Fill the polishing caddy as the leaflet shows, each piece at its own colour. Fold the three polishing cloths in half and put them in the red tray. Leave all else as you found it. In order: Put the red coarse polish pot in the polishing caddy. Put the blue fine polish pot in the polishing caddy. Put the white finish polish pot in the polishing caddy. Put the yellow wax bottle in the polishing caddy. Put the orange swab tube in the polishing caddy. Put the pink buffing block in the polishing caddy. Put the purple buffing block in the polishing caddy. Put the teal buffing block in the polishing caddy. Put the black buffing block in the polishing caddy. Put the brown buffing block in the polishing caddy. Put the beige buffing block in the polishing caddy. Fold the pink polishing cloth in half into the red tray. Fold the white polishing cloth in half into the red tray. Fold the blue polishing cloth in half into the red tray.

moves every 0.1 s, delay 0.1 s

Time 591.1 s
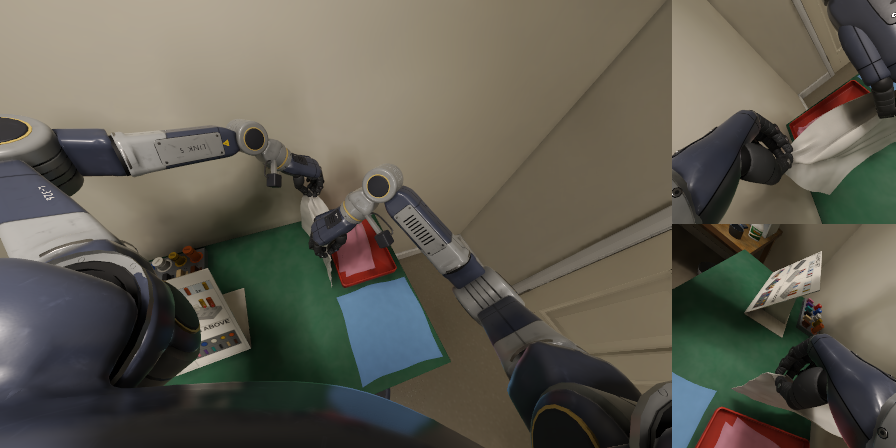C556 R496630317500600500403499476000t517546620i521560624m504559624r487557622l472559609e573611282 L481622361499600503406500466000t517455621i521441625m504445624r488447622l473446609e397548308 E512556

R523502513 L523498512
R525501512 L524498512503500501500
R526501511501499499500 L526499511503499501500
R527501511 L527499511
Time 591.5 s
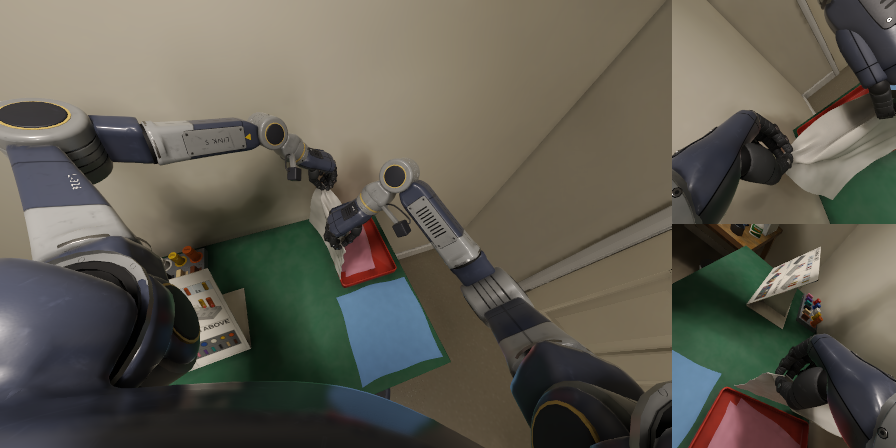C556 R505631323499600500403499476000t517546620i521560624m504559624r487557622l472559609e576610281 L491622367497600507406500466000t517455621i521441625m504445624r488447622l473446609e406547315 E512556

R528501511 L527499510501500500500
R528501510 L528499510
R527501509 L527499510
R526501509e511494500 L526499509
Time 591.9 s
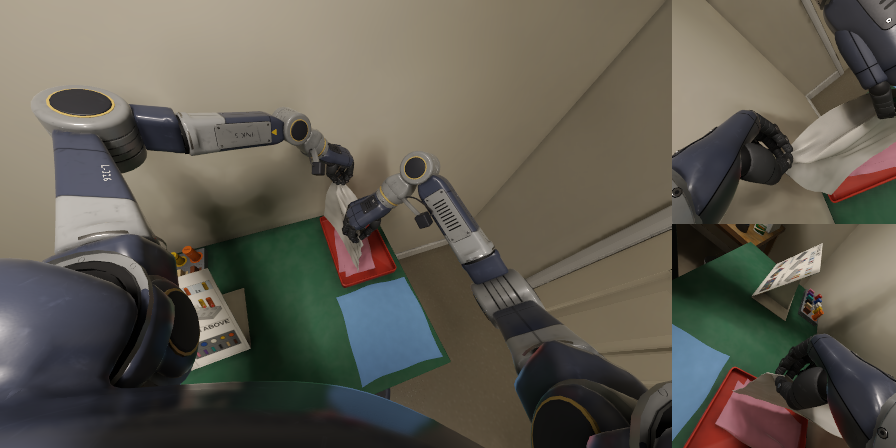C556 R517631329500600500403500476000t517546620i521560624m504559624r487557622l472559609e580609280 L503622372497600508406500466000t517455621i521441625m504445624r488447622l473446609e416547321 E512556

R525501509 L525500508
R524500508 L524500507
R522500507 L522500507
R520500506 L520500506
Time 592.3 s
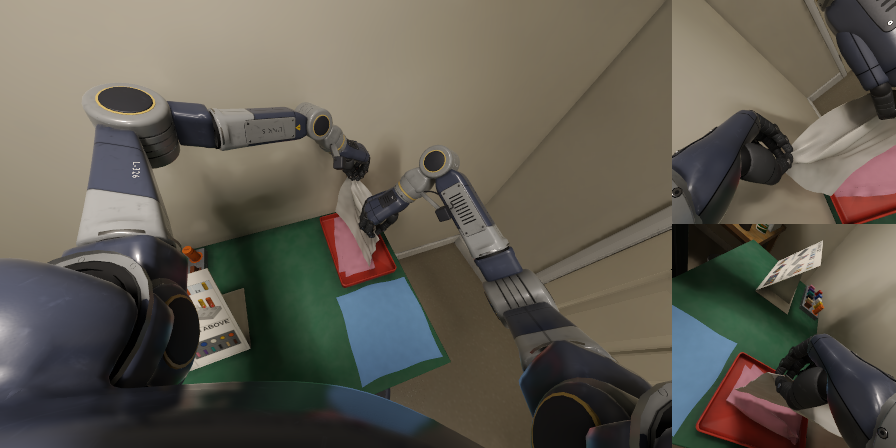C556 R528632333500600500403500476000t517546620i521560624m504559624r487557622l472559609e584607279 L513622376497600508406500466000t517455621i521441625m504445624r488447622l473446609e426549326 E512556

R519500505 L519500506
R517500505 L517500505
R515500504 L516500504
R514500504 L514500503
